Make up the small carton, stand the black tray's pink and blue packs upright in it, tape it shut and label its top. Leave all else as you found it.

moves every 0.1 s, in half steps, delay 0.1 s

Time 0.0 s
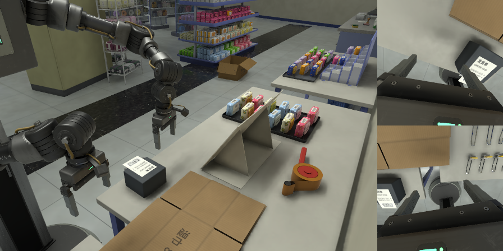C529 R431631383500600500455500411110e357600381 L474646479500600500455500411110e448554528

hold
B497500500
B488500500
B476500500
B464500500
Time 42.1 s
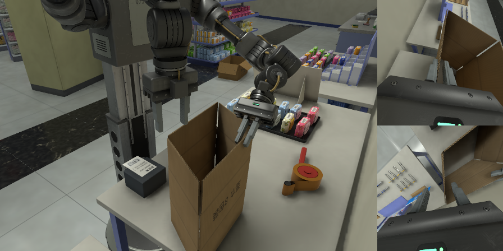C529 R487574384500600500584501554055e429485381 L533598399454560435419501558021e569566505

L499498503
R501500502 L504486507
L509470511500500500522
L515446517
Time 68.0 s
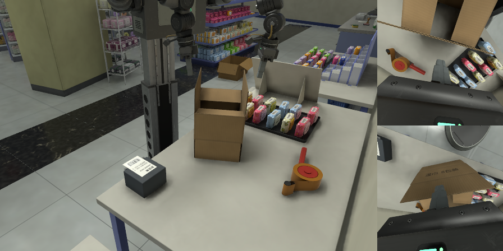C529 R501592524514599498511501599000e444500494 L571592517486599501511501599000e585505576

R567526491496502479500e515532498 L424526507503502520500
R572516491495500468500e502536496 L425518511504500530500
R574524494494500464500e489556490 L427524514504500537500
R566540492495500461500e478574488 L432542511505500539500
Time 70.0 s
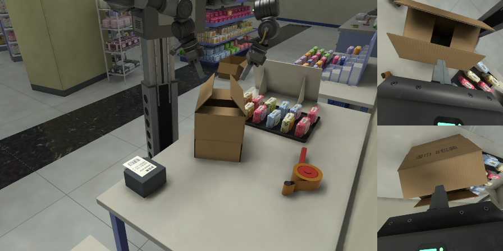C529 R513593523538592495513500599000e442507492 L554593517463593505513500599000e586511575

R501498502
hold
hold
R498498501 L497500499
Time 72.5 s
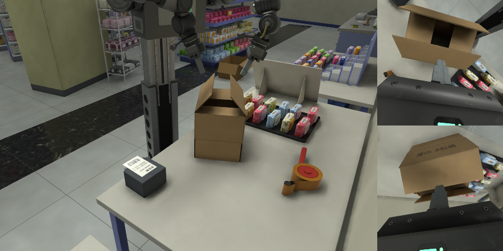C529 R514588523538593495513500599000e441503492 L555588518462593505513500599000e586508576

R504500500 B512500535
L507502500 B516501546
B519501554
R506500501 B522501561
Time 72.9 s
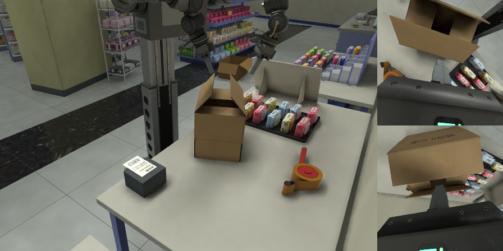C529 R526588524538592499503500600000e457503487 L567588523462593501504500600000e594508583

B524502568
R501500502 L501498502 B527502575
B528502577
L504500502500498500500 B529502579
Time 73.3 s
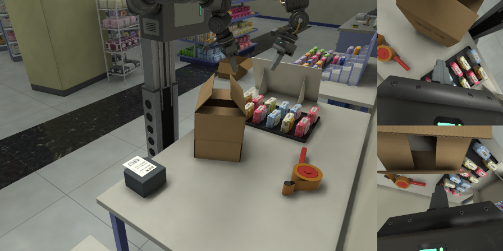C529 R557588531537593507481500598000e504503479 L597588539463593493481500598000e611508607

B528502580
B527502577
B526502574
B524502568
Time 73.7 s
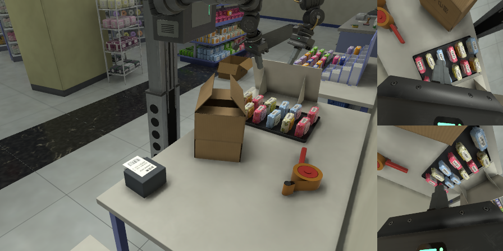C529 R583588544535593515461500592000e536503481 L621588560465593485460500592000e618508626

B522502560
L497500499 B519501551
B515501542
R496498498 B511501533
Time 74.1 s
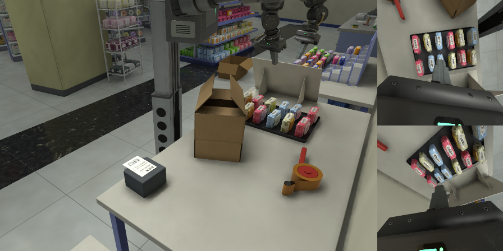C529 R603588559531593521445500583000e568503488 L637588582469592479444500583000e623508647

B508501522
R494498499 L496498498500502500500
R495500496 L497498495
hold
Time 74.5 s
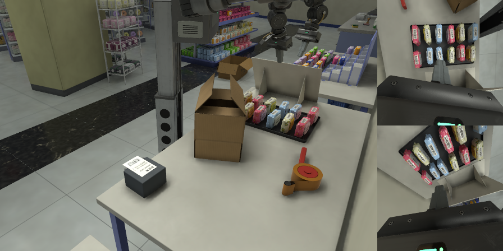C529 R610588566530593523439500579000e580503493 L642588591470592477439500579000e624508654

hold
hold
hold
R504518472503526505540 B500500500
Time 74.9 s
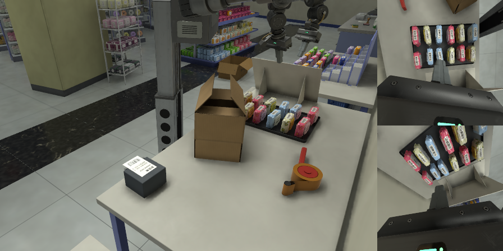C529 R609588565530593523439500579000e579503492 L642588590470593477440500580000e623508653

R505536439507552507540
R504546418508568509540
R504544415509568511540
R505544420509568511532
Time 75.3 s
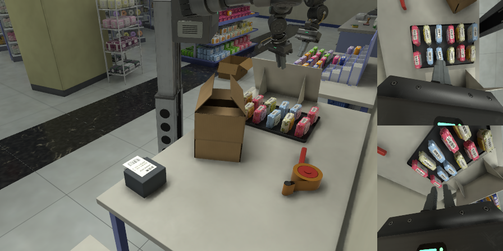C529 R610594555532593517464495593023e577508487 L642588590470592477440500580000e623508653

R506546421509568511500e478528469
R505546424508568509500e478522471
R504546422506568510500e480526475
R503546421508568509500e476532472
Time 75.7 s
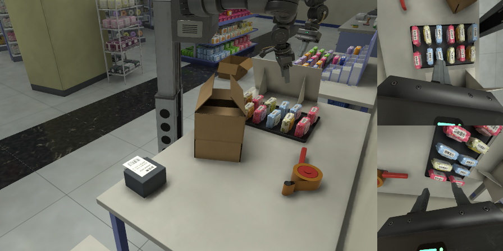C529 R611603539531595509511488599055e572513480 L642588590470592477440500580000e623508653

R503544421509568511500e477530474
R501546422509568511500e481526477
R501544422507568512500
R502544423506566510500
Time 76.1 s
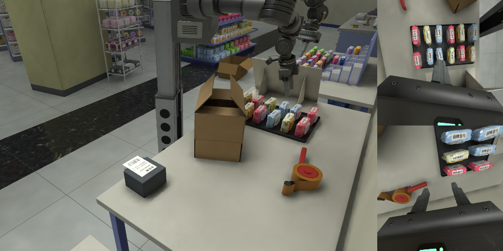C529 R612613522525597500561485578055e566520474 L642588590470593477440500580000e623508653

R502544423508566509500
R502544423508566509500
R501546425508568509500
R502546426509568511500
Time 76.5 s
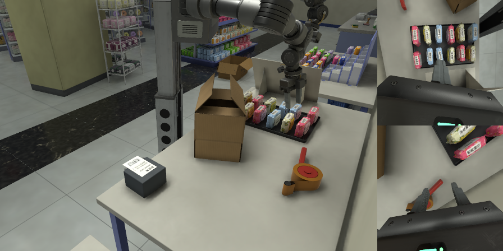C529 R612621508518598496587486547055e563525471 L642588590470592477440500580000e623508653

R502546426509566511500
R503546428508566509500
R501546429506566510500
R501548429506568510500e502530508
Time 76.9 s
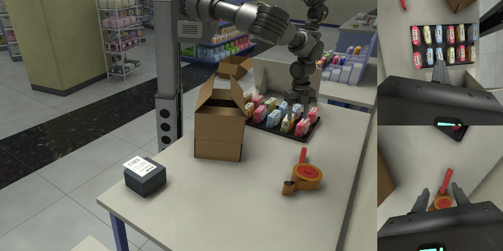C529 R613632491507600496600493495055e561534470 L642588590470592477440500580000e623508653

R503550428508564509500e507532512
R505562420506546506500
R506570414502524503500
R503556440
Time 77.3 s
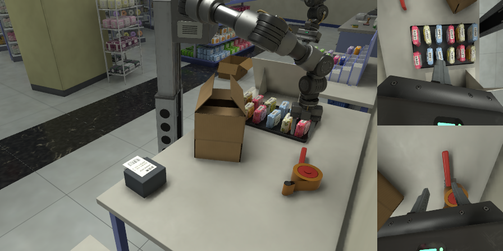C529 R613641478500600500591500459055e562539472 L642588590470593477440500580000e623508653

R503530470
R501510494
hold
hold
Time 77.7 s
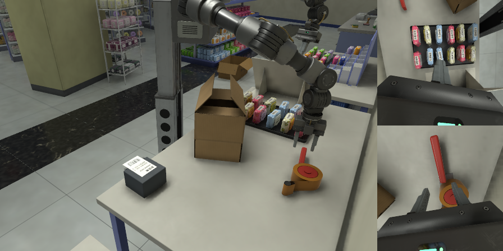C529 R614649470500600500590500456055e564545476 L642588590470592477440500580000e623508653

hold
hold
hold
R512528504500502500500
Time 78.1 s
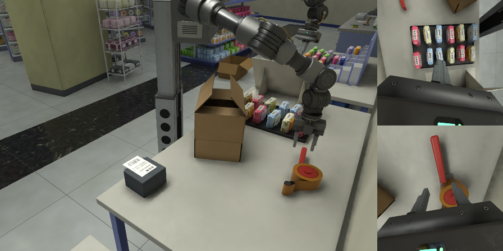C529 R614649470500600500590500457055e563545476 L642588590470592477440500580000e623508653

R523556507500504500500
R519574507
R509574504
R500574500
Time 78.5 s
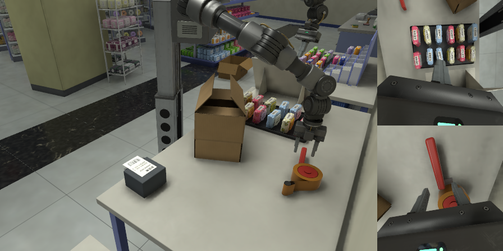C529 R617658471500600500589500455055e568553484 L642588590470593477440500580000e623508653

R497572499500500500491
R496556498
R503536501499500498500
R504516500
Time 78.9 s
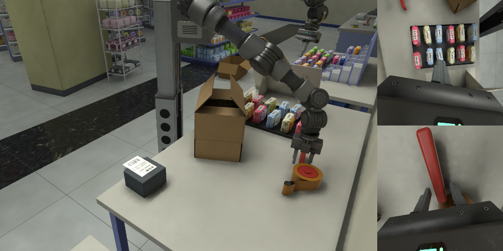C529 R616672471499600501589501455046e572568502 L642588590470593477440500580000e623508653

hold
hold
R500500500500500500460
R500500500500500500460
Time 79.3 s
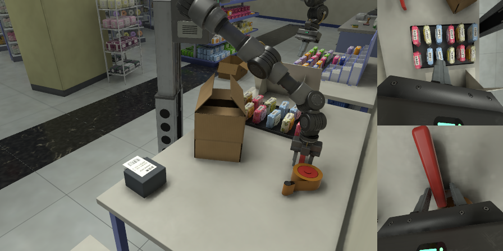C529 R617674471500600500589500455046e571571504 L642588590470592477440500580000e623508653

R501500502500500500460
R500500500500500500463
hold
hold
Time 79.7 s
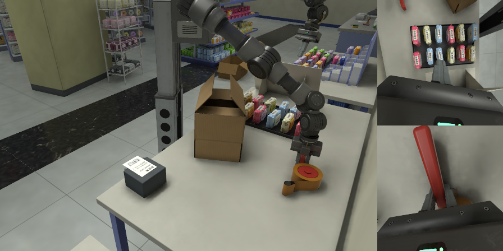C529 R617674471500600500589500455022e571571504 L642588590470592477440500580000e623508653

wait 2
R499498498
R498490497
R497474499e504464465
R500448500e494430422
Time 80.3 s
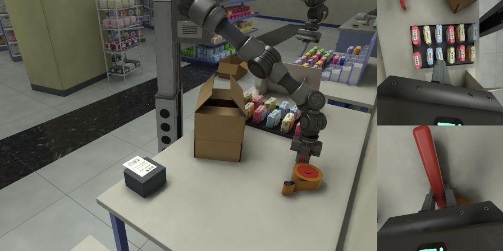C529 R616673471500600501589500455022e572569502 L642588590470592477440500580000e623508653

R503422501
R503408501
R501400502
R499404503
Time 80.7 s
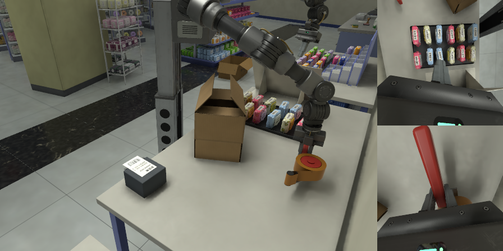C529 R617657471500600500589500455022e567552483 L642588589470592477440500580000e623508653

R499438503
R498474501
hold
R501498497497500499500
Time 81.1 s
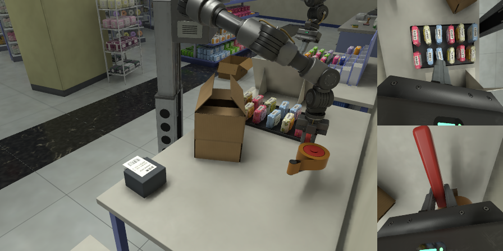C529 R617649471500600501589501455022e565547479 L642588590470592477440500580000e623508653

R500498500496500500500
hold
hold
B500500495
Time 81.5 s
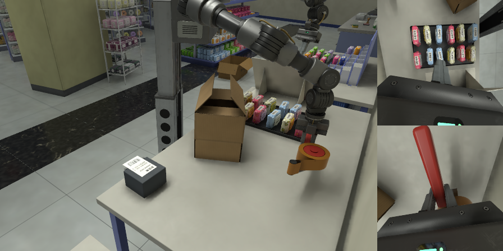C529 R617649471500600500589500455022e566547479 L642588590470592477440500580000e623508653

B500500481
L499500498 B500500463
R494498494 B500500447
L495498491 B500500437
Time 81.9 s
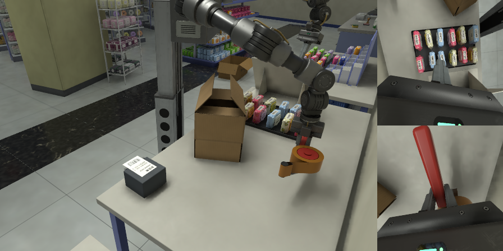C529 R607649464499600500586500449022e559547476 L641588580468592479445500584000e625508647

R494498494 B500500435
B500500440
B500500452
B500500467
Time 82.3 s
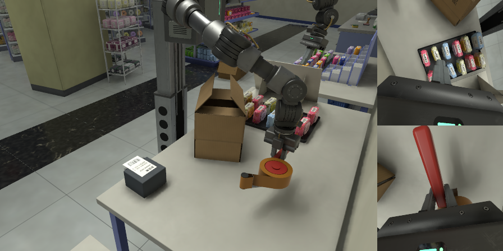C529 R574650444500600500574500432022e527547465 L631588551465593486463500593000e630508617

R504494507 L504500510 B500500485
R505496504 B495500491
R505496504 L503500505 B485500482
R497494499 B474501466
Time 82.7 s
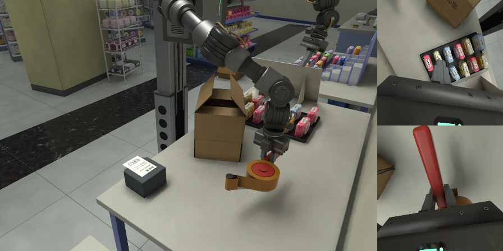C529 R568650442500600500571501430022e522547465 L628589547464592487467500594000e630508614

R487492498 L487492501 B463502451
B455502441
R482492504 L480492505 B449503434
B444504428
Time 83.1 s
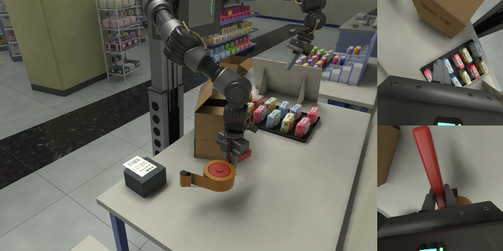C529 R529650442499600501560501420022e490547471 L604589536462592493482499598000e618508605

L497498511 B443504426
R505494504497500502500 L505500504 B443504429
B449503434
B454503441
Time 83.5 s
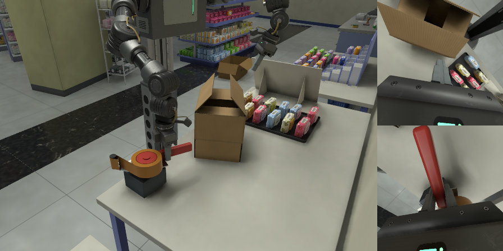C529 R464649458500600500539500408022e430547496 L561588531462593502506500600000e588508591

R506498499 L504502500 B463502451
B472501465
R507496500 L507500503 B483501479
hold
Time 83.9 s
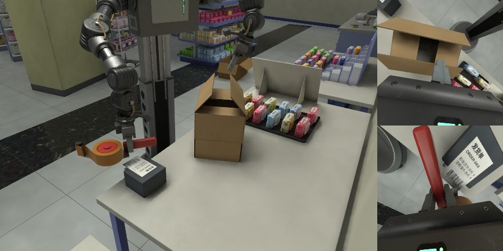C529 R437649470500600499528499404022e408547512 L540587532463593506517500599000e575508588

R511500495 L515504498
L511506495
L502502499
hold
